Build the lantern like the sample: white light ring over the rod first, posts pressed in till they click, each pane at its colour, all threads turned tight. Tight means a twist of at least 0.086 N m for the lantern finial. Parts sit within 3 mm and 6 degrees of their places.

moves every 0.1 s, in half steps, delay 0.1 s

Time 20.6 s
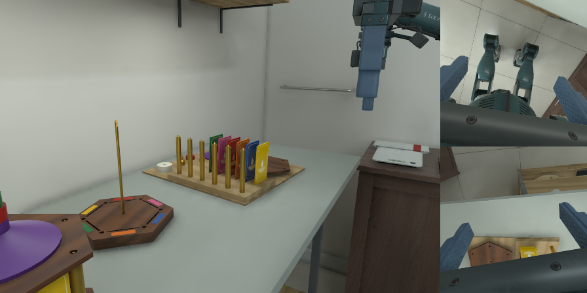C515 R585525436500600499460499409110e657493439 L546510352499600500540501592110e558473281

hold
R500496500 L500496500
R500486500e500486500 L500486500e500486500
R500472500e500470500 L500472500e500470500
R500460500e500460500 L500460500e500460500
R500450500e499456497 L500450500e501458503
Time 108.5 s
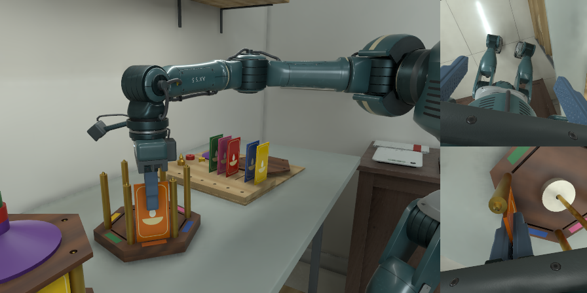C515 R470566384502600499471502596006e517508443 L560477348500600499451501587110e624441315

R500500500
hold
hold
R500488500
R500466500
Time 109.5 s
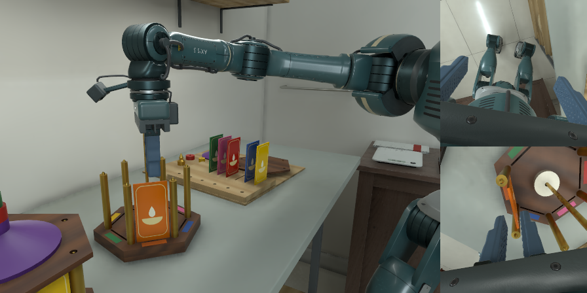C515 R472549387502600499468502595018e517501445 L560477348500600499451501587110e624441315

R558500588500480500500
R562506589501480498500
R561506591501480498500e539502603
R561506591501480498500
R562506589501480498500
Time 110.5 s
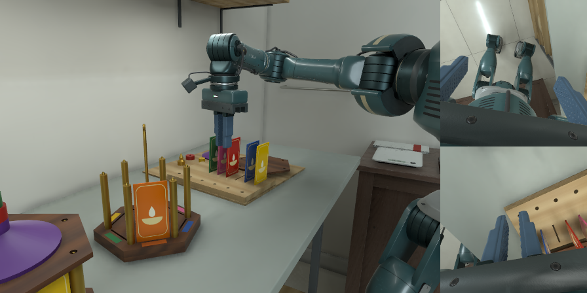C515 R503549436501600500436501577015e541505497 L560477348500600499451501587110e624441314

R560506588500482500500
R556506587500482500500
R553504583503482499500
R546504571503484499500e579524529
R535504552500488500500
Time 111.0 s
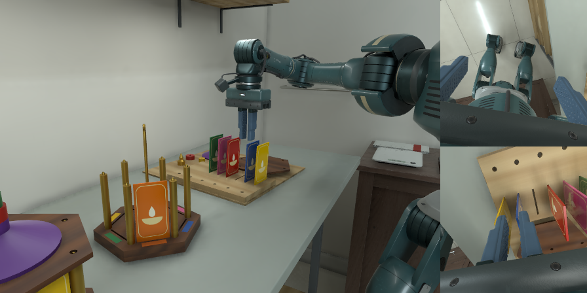C515 R519551460501600501424500565015e566510513 L560476348500600499451501587110e624441314

R521502530500492500500
R509500513
R501500503
hold
hold
R498514499504502502500
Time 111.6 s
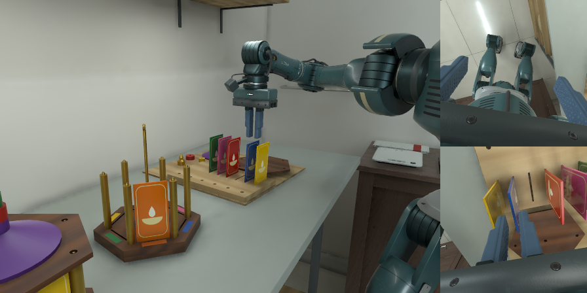C515 R523551466501600501421500561015e575513516 L560477348500600499451501587110e624440314

R498532499506504505500
R500548500
R499558502
R499554502
R500542500
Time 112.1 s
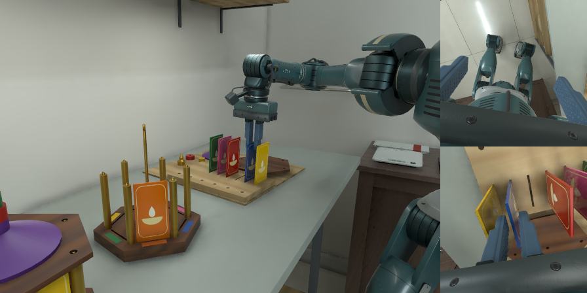C515 R522561466499600504422497563015e576513516 L560476348500600499451501587110e624440314

R500524500
hold
hold
R500498500500500500485
hold
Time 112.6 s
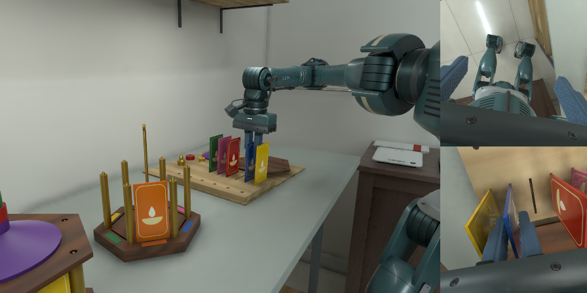C515 R522567466499600504422496563015e577512517 L560477348500600499451501587110e624440314

hold
hold
hold
hold
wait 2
R501484498
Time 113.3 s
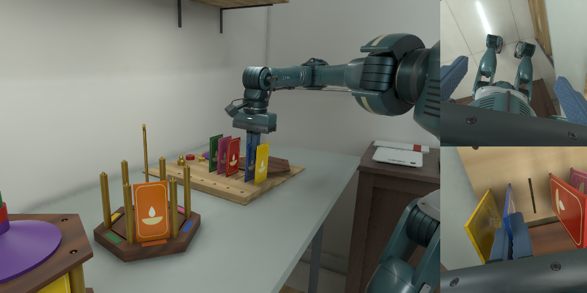C515 R522567466499600504422496562002e577512517 L560477348500600499451501587110e624440314

R501464498
R501448498500498500500e497508501
R499438497500496500500e488508497
R493428486501490498500e469502494
R488428470501486498500
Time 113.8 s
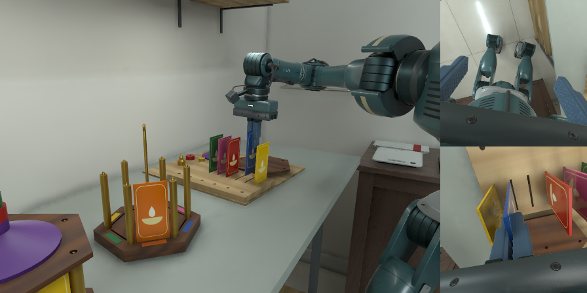C515 R522558466498600504421496562002e576513516 L560477348500600499451501587110e624441315

R476460444501486498500
R466496422499486497500
R463516411499486497500
R464520409498486499500
R464520409498486499500
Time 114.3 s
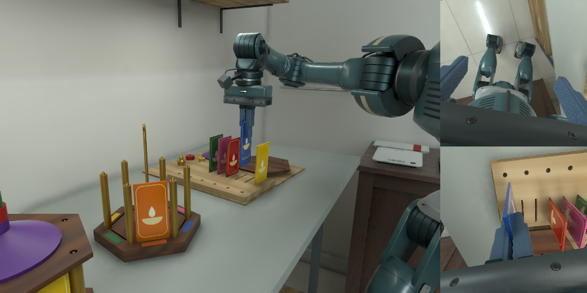C515 R516547451500600504414498551002e556509509 L560476348500600499451501587110e624441315

R463520411498486499500e426482440
R463520411498486499500
R463518411497486501500
R463520411498486499500
R461520410498486499500
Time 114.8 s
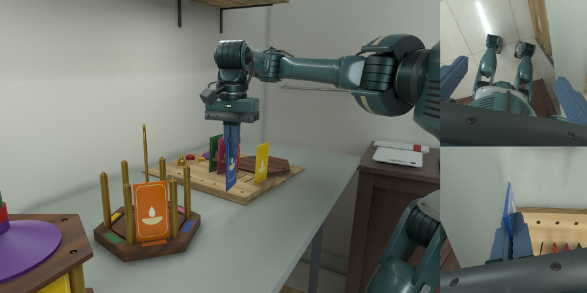C515 R505554424501600502408500538002e535505491 L560477348500600499451501587110e624441315

R461520410498486499500
R460518412499486502500
R452516424499486502500
R447514439498488499500
R449508467
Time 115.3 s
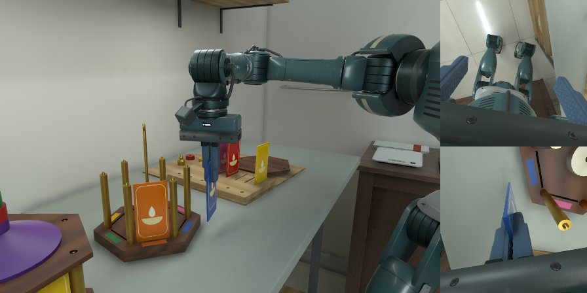C515 R494559400502600502403502525002e522505469 L560477348500600499451501587110e624441315

R458502491499498502500
R476498504
R492500503
hold
hold
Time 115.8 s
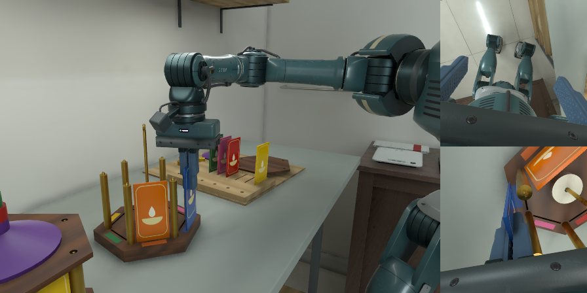C515 R486561396502600501403502522002e520506462 L560477348500600499451501587110e624441315

R490502502502500501500
R482506505504498502500
R480508506504498502500
R482508505
R490506502
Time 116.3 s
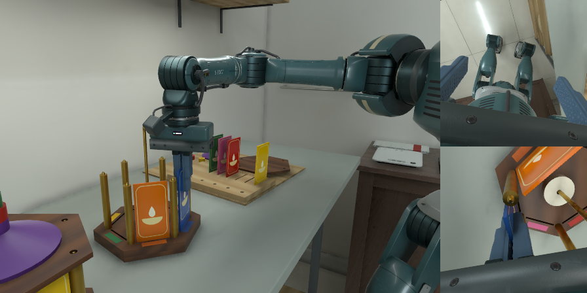C515 R482562397501600503402501522002e519506460 L560477348500600499451501587110e624441315

R496504500
R497504501
R495502502
R495500502
R495500502502500501500
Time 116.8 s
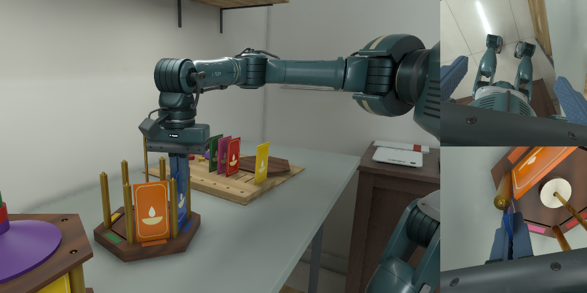C515 R481563397502600503402501522002e519507460 L560477348500600499451501587110e624441315

R497500501
R500500500501500503500
R501502498498500504500
R501502498496500503500
R500504500
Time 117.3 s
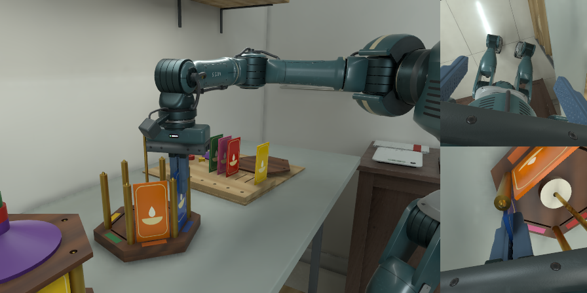C515 R481563397501600503402501522002e519507460 L560476348500600499451501587110e624441315

R501508503497500501500e503494508
R498512504498500499500e503498508
R498512504499500497500
R497510501499500497500
R497506501
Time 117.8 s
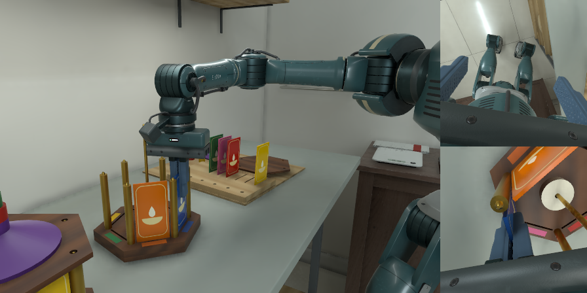C515 R481566397502600501402502522002e519507461 L560476348500600499451501587110e624440315

hold
R499502502500500500500
hold
hold
R500502500500500500516
hold
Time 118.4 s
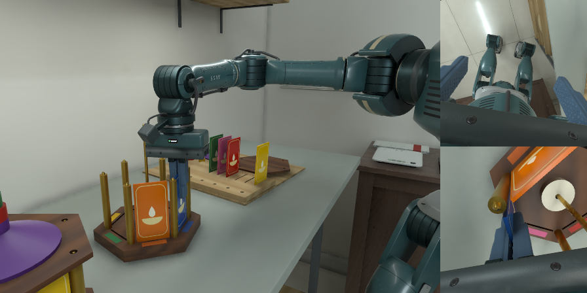C515 R481566397503600500402503522002e519507461 L560477348500600499451501587110e624440314

hold
R500500500
R500488500
R498468499
R498440499
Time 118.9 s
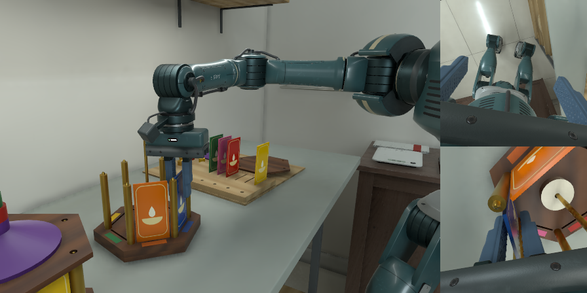C515 R481565398503600501402503522018e519507461 L560477348500600499451501587110e624440314

R500416500
R508422520500504500500
R521454554502510501500
R531482584500514500497
R537498595500516500500
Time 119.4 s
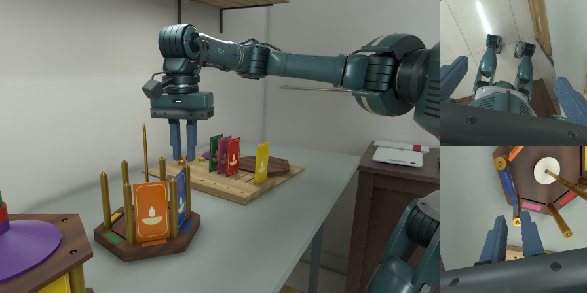C515 R483548405502600501404502527017e521501466 L560477348500600499451501587110e624440314

R540504597501516498500
R539506599501516498500
R538506598500516500500
R538506598500514500500
R538506598501514498500
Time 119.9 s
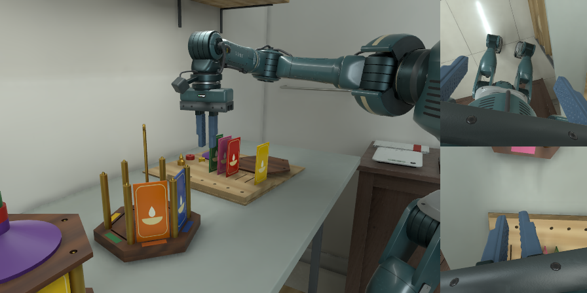C515 R494549432502600500409501541015e535504491 L560477348500600499451501587110e624440314

R538506598501516498500
R538504598502516501500
R538504598502516501500
R535506594500516500500
R534506592500514500500e576520536
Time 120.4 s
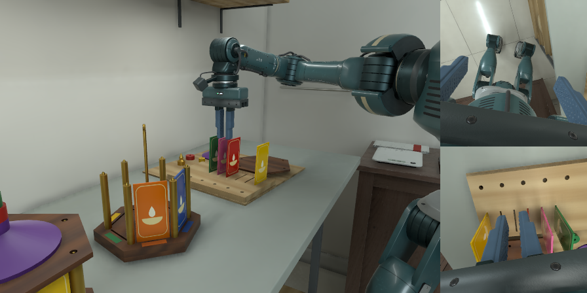C515 R503550457501600501415501553015e556508508 L560477348500600499451501587110e624440314

R529504578502512501500e565522527 Le498506504
R522502557503510499500
R512502535501506498500
hold
R501500503
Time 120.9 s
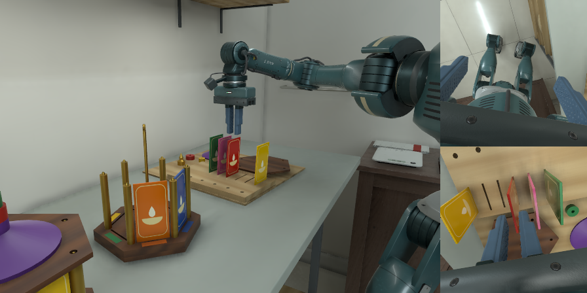C515 R510551476502600501421501561015e571512515 L560476348500600499451501587110e624441315

hold
hold
R501516498503502504500
R502534496505502507500
R501550498
R500558500501500503500
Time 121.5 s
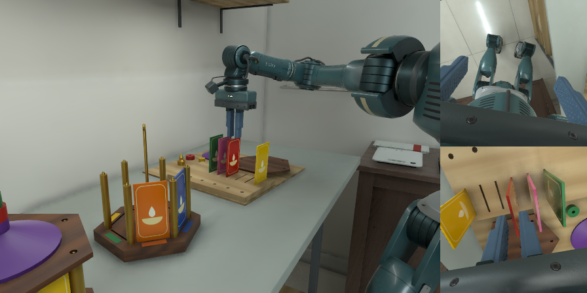C515 R510554475499600503422497562015e572512515 L560477348500600499451501587110e624441315

R499554502
R500544500
R500524500
hold
hold
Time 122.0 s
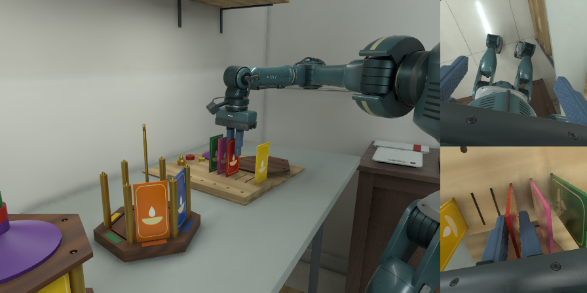C515 R510567476498600504422496562015e574511516 L560477348500600499451501587110e624441315

R500500500500500500485
hold
hold
hold
hold
hold
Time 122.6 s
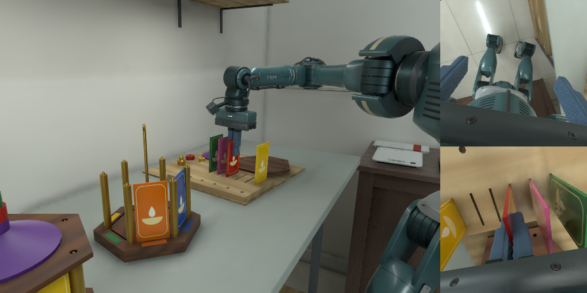C515 R510567476498600504422496562002e574511516 L560477348500600499451501587110e624441315

hold
hold
R503480499e499508497
R500460496
R493450488500504500500
R479452479501508498500
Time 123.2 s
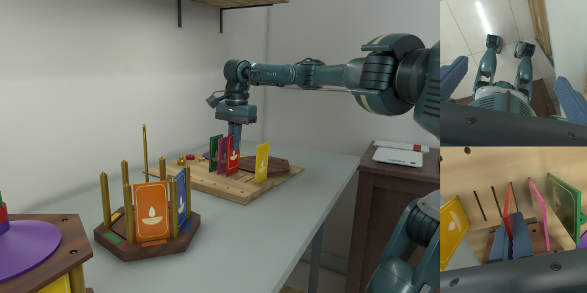C515 R510561475498600504422496562002e574512516 L560476348500600499451501587110e624440314

R454468456501516498500
R434488435498522499500
R425498424498524499500
R425498424499524502500
R425498424499524502500
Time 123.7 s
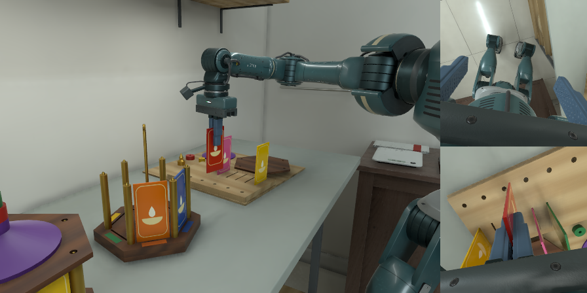C515 R497556462500600504432497574002e555508508 L560477348500600499451501587110e624440314

R423500425499524502500
R424500424500524500500
R424498424499524502500e432482421
R423498425499524502500
R422496427499524502500
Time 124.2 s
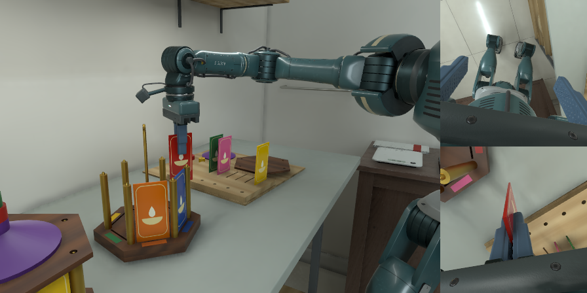C515 R476556440501600503451498587002e533505488 L560477348500600499451501587110e624440314

R425502429499524502500
R432506434499522502500
R453520455499514502500
R476528480499506502500
R491522496
